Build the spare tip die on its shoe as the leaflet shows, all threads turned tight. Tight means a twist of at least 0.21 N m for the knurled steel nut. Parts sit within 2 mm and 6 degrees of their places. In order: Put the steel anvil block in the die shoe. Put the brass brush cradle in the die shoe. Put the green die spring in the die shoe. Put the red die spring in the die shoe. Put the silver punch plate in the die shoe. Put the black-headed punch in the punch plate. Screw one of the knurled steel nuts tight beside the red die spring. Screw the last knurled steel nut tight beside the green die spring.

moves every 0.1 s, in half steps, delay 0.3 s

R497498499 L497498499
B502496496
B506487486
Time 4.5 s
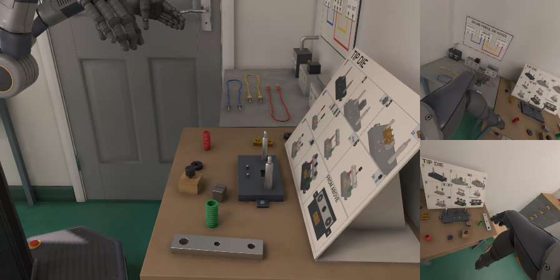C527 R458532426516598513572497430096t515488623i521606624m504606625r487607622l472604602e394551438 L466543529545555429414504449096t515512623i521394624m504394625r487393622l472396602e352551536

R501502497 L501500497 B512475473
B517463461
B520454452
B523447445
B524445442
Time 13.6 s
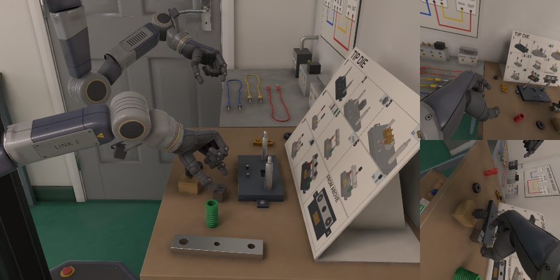C527 R503604412558579478536500593031t515516624i515579626m506544574r490540566l479539559e393578383 L500578503515567427402500479031t515485624i515422625m506456574r490460566l479461560e416578488

R499498499
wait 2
R497508497t500502500i500498500
R496520499499498501500t500506500i500494500
R497522500
R499518499500500500500t500505500i500494500
R499514499t500504500i500494500
R497510500t500504500i500494500
R497504500t500504500i500494500
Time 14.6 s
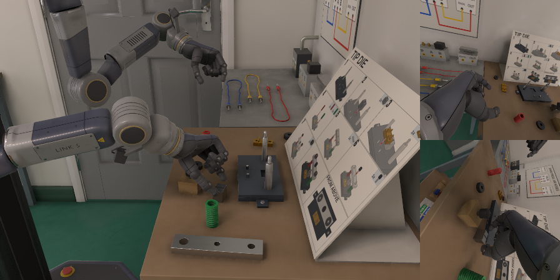C527 R503607412557579478535501594024t515520624i515574626m506543574r490540566l479539559e393578383 L500578503515567427402500479031t515485624i515422625m506456574r490460566l479461560e416578488

Rt500505500i500498500
R499500499t500501500i500497500
Rt501506498i501491498m500500499r500500499
Rt501512497i502485496m500500497r500500497l500500497
Rt502518495i503481494m500500497
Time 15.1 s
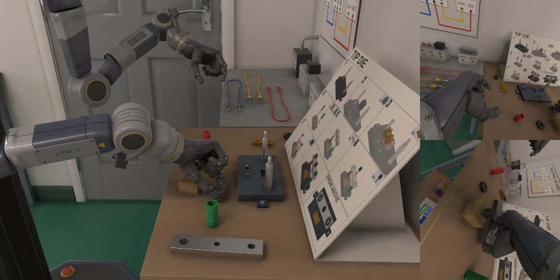C527 R502609412557579478535500594016t515525625i515568626m506543574r490540566l479539559e392578383 L500578503515567427402500479031t515485624i515422625m506456574r490460566l479461560e416578488

Ri503483494m500500497r500500497
Rt502518495i503483495m500500497r500500497l501500498
R500496500i502483495m500500497l501501498
R500482500500498500500m500500497r500500497l501501498
R506464505500496500500m500500497l500500498
R529452519500490500500m500500497r500501497l500500498
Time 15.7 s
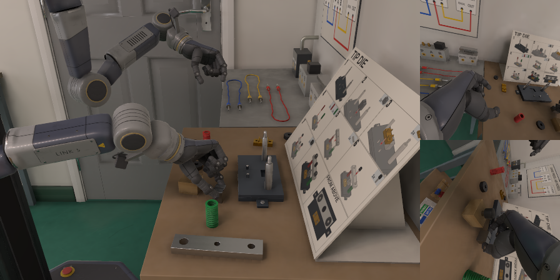C527 R503609412557579478535500594014t515526624i516565625m506544570r490540562l479540556e392578383 L500578503515567427402500479031t515485624i515422625m506456574r490460566l479461560e416578488

R553448534500482500500
R571460544501476499500t501518495m500500497r500501498l500501498
R581478551501472499500
R580496550500474500500
R571510544500478500500m500501499r499501499l500501499
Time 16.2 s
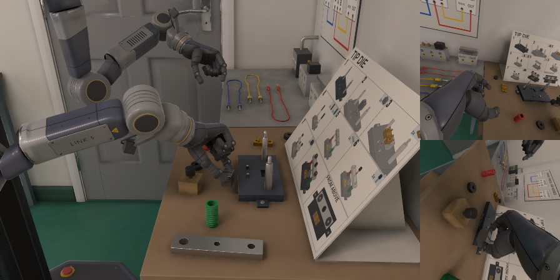C527 R509600416559579482528501596014t516526624i515565626m506544565r490541558l479540553e403579382 L500578503515567427402500479031t515485624i515422625m506456574r490460566l479461560e416578488

R545524528501486499500
R519532512501492499500
R502522504r500502499
hold
hold
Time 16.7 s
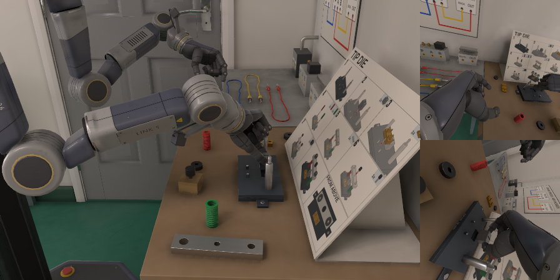C527 R529601428561579495507500600014t516526624i515566626m506545563r490542556l478542551e427574382 L501578503515567427402500479031t515485624i515422625m506456574r490460566l479461560e416578488

L499498499
hold
hold
R497498497500500497500
R497498494
R497500494500498497500
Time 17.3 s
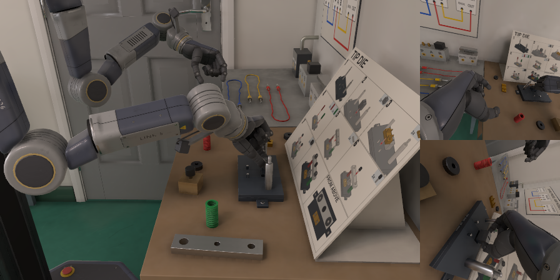C527 R529604429561579497506500600014t516526624i515565626m506545562r490543556l478542551e428574382 L500578503515567427402500479031t515485624i515422625m506456574r490460566l479461560e416578488

R497502497
R499504499
R500504500
R499504501
R497508500
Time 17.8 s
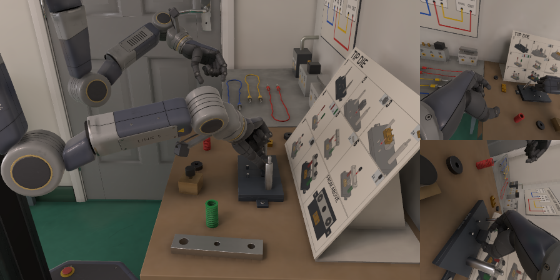C527 R529604428563578497505500600014t516526624i515566626m506545562r490543556l478542551e427574382 L500578503515567427402500479031t515485624i515422625m506456574r490460566l479461560e416578488

R496510499t500518495
R499510499
R499506499
hold
hold
